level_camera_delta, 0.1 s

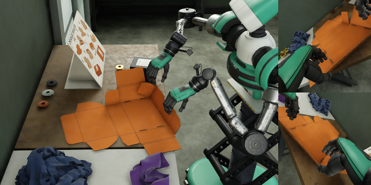R 97 902 1445, -10 99 -8, -79 -13 -60, 39, tips 15 20 124, 21 74 126, 4 74 125, -12 75 122, -28 77 109. L 159 922 1249, -13 99 -1, 98 13 13, 40, tips 15 -19 124, 22 -74 126, 4 -74 125, -12 -75 121, -27 -77 109. Base. Camera 1011, 0 56 83, 100 -1 0

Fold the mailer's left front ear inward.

R518511479502517499501t500499500i500500500m500500500r500500500l500500500 L505503464499504501501t501500500i501501500m500501500r500501500l500500500 B500500500
